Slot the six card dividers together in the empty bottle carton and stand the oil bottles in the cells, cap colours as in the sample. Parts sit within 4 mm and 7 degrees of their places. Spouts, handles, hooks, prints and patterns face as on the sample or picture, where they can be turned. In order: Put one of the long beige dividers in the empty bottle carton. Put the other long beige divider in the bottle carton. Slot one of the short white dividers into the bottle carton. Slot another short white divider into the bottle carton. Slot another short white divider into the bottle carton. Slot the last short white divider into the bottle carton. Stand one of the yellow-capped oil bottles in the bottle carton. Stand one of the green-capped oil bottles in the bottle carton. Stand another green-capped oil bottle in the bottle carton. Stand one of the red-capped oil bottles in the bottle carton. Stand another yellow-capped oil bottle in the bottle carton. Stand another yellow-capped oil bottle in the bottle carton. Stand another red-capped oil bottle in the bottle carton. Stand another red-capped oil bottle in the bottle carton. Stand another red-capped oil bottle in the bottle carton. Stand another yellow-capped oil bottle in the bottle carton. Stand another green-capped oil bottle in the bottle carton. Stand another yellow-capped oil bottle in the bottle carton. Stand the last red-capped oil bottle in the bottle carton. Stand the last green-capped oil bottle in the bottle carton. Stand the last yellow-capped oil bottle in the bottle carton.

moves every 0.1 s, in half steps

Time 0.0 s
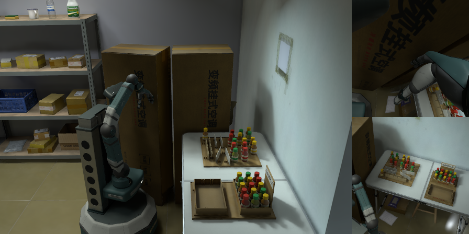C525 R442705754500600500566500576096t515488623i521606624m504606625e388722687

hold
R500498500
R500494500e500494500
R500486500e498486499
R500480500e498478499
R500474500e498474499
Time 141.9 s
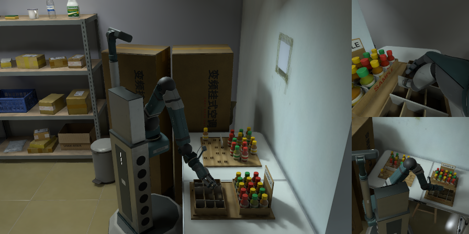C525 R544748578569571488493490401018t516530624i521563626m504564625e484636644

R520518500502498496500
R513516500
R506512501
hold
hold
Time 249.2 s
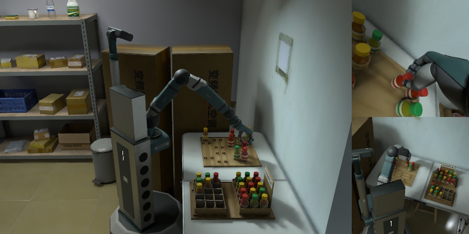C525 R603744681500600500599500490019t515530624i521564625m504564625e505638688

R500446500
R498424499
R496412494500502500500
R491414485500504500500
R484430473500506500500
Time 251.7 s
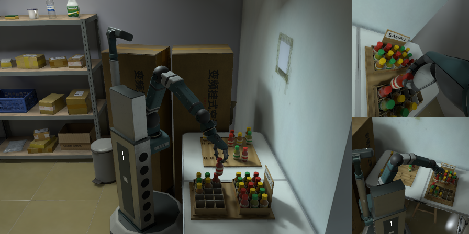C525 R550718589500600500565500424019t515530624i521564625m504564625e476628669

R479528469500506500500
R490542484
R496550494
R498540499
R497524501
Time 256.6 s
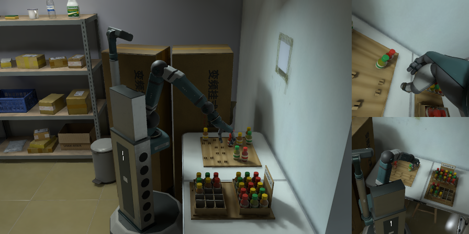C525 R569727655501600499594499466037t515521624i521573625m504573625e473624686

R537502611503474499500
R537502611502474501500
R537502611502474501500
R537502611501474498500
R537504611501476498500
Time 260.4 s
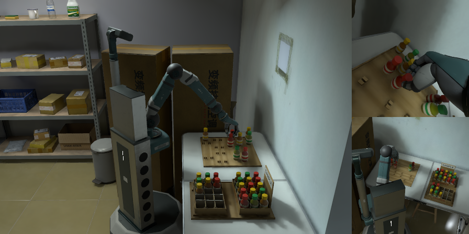C525 R587745710500600500599500511022t515525624i521563625m504562625e495631697

Rt501510498i500493498m500499499
R500494500t501508498i500495499
R500482500i500495499
R499458497m500498500
R498432495500502500500i499494498
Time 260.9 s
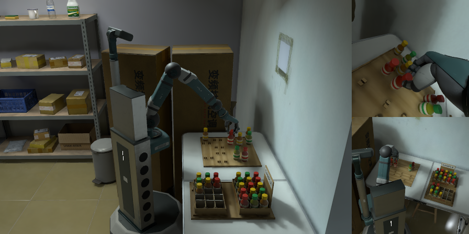C525 R587739710500600500599500510019t515527624i522562626m504562625e492630697

R492414483500504500500t501507499m500497499
R486406467500506500500t501508499i499493498
R479414449499512502500t501510498i500493498
R474428431499516502500
R470446416500518500500i500492498
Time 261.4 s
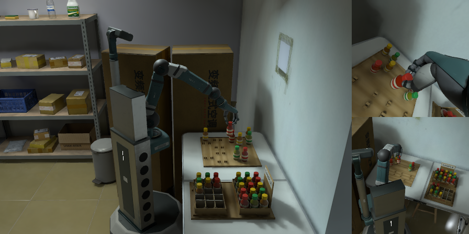C525 R582718699500600500600500502019t515527624i521562626m504561625e475624693

R464464405500522500500
R461480397499524502500
R463490393499524502500
R461498392499526502500
R459500391500526500500
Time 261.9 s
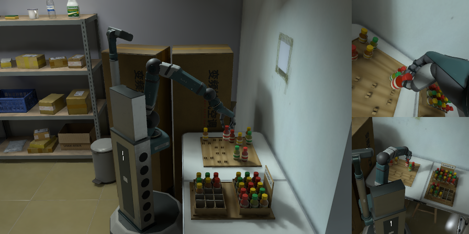C525 R572712670500600501597500477019t515527624i522562626m504561625e465622691

R459500391498526499500
R460500390497526501500
R459502391499526502500
R458502391499526502500
R458502391500526500500
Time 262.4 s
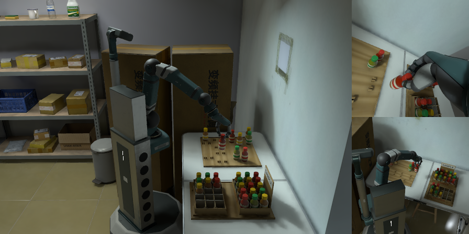C525 R561712643500600501589500454019t515527624i522562626m504561625e463622689

R458502389498526499500
R458500389498526499500
R456500390499526502500
R455502392499524502500
R458502391498524499500
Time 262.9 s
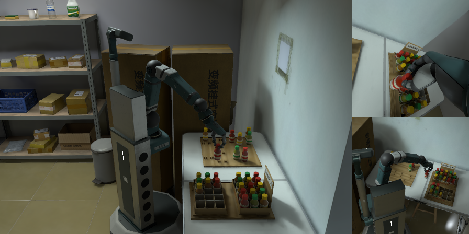C525 R551712615500600501575500434019t515527624i522562626m504561625e466623684

R458502391498524499500
R458502391499522502500
R457502392499520502500
R457502392498520499500
R458506399498518499500
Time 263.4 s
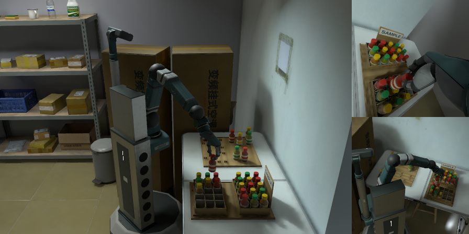C525 R541712586500600500560500420019t515527624i522562626m504561625e471625673

R463514413498516499500
R472530432498512499500
R480546453500508500500
R487556474
R494560489
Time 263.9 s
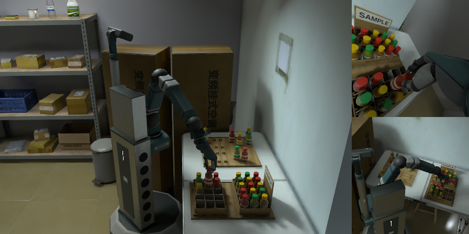C525 R536723573500600501553501415019t515527624i522562626m504561625e475630662

R497550497
R498534499
R499518502
R499506502498500499500
R500500500
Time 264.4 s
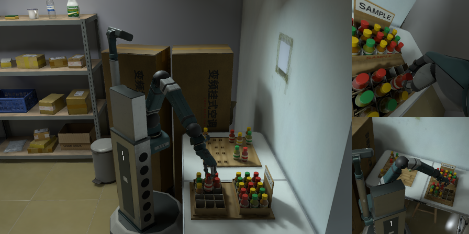C525 R536730573500600500553500416019t515527624i522562626m504561625e477631659

hold
hold
R500504500
R501508498
R501512498498500499500
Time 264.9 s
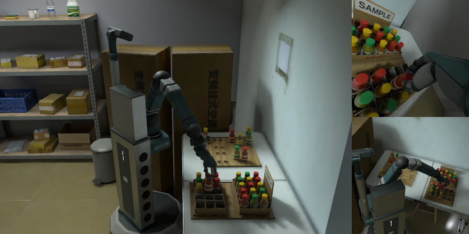C525 R536731573500600499553499416019t515527624i522562626m504561625e477632659

R501516498
R500526500498502499500
R500536500
R500542500500500500500
R500542500
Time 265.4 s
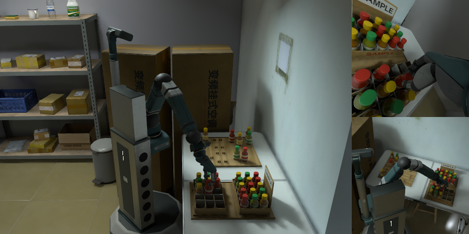C525 R536740573501600499553498415019t515527624i522562626m504561625e479634655

R500532500
R500520500
R498510499
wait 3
Rt500505499i499496499m500499500
Rt501500500i500499500m500499500
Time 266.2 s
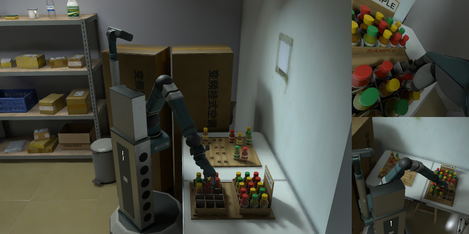C525 R536744572501600499553498415019t515527624i522562626m504561625e480636653

Rt500498500i500502500m500502500
Rt500496500i500504500m500504500
Rt500491500i500512500m500510500
Ri500512499m500510500
Rt500497500i500507499
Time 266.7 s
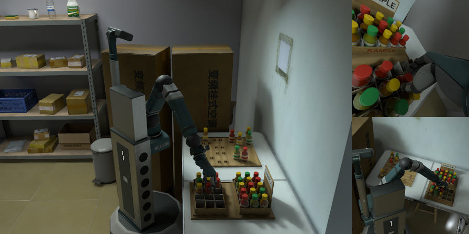C525 R536744572501600499553498415038t515519624i522573626m504571625e480636653

Rt500501500
hold
hold
R500494500i500499500
R500482500
R503466503
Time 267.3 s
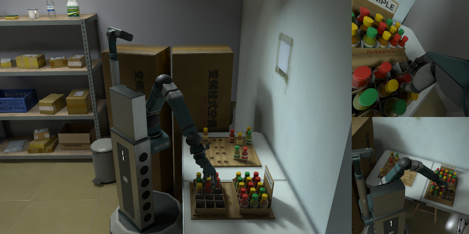C525 R536742572501600499553498415037t515520624i521573625m504573625e480635654

R507452510500496500500
R516446523499492502500
R531448543500486504500
R545460560502480505500
R555472573501476507500
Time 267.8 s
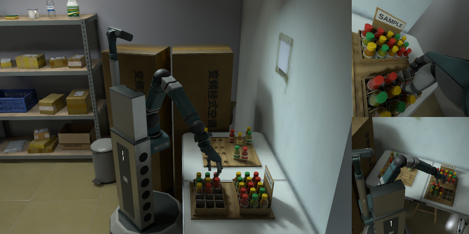C525 R543729583498600499563500423037t515520624i521573625m504573625e478630662

R561480583499474506500
R564488586499472506500
R566494587501470507500
R566498587500468509500
R567500590499468508500
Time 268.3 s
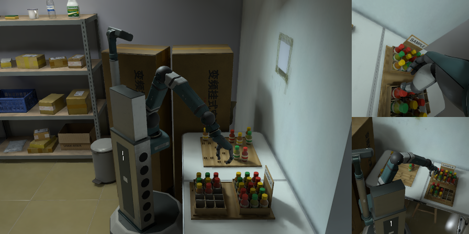C525 R559727606491600496583505444037t515520624i521573625m504573625e480628671

R567500590499468506500
R567500590499468506500
R567500590499468508500
R564500591499468508500
R564502591499468506500
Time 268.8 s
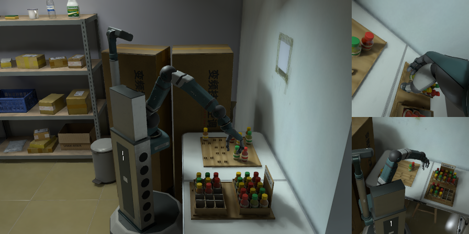C525 R576727629486599490595511471037t515520624i521573625m504573625e486629675

R564502591498470505500
R564502591498470505500
R564506591498470505500
R564510591498472505500
R559516584498476504500
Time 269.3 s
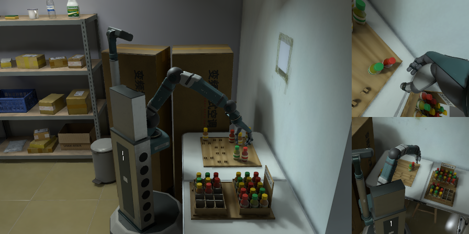C525 R593728653484597484599516499037t515520624i521573625m504573625e495633680

R553524577499478502500
R541532560499484502500
R527540541500490500500
R514536522500494500500
R506526511
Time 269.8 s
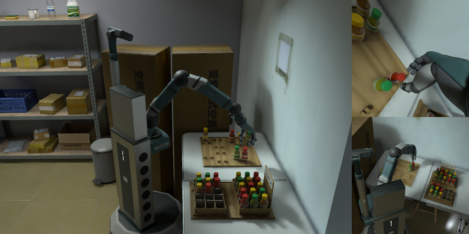C525 R601737664484597481598518510037t515520624i521573625m504573625e505638683

R501516503
hold
hold
hold
R500508500
R500516500
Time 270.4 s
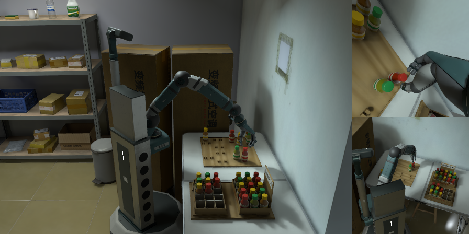C525 R601739664485597481598518510037t515520624i521573625m504573625e506639683

R502524501
R500526500
R500522500
R500514500
hold
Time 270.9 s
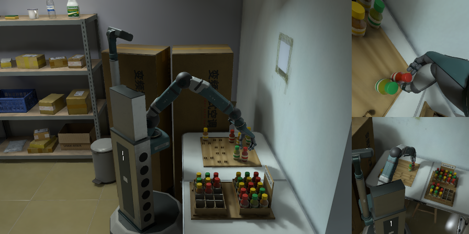C525 R601745664485597481598518510037t515520624i521573625m504573625e508641682

hold
hold
Rt500505500i500496500m501495500
hold
Rt500505500i500496500m500495500
Rt500505500i500496500m500495500
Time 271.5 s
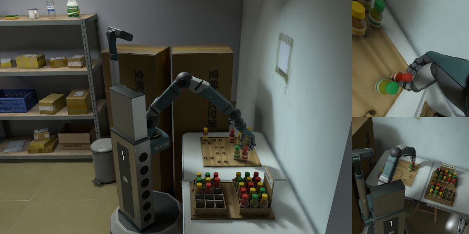C525 R601745664485597481598518510029t515525624i521569625m504568625e508641682

Rt500504500i500496500m500495500
Rt500504500i500496500m500495500
Rt500505500i500496500m500495500
Rt500501500i499500500m500499500
Rt500505498i499498499m500499499
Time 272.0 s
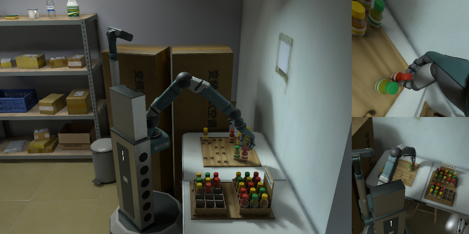C525 R601745664485597481598517510021t515528625i521565625m504563626e508641682

R500502500t501509497i499496498m500498498
Rt501511497i500494499
Rm500497499
R500492500t500509498i500494499
R500480500
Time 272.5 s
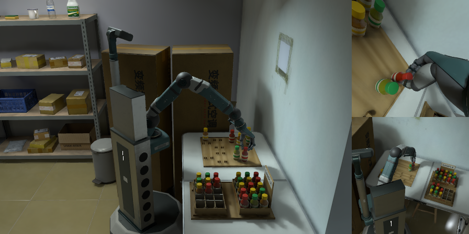C525 R601745664485597481598518510020t516530624i521565625m504564625e508641682

R500458500m500496499
R500432500
R497414497
R492410490500502500500
R484422477500506500500
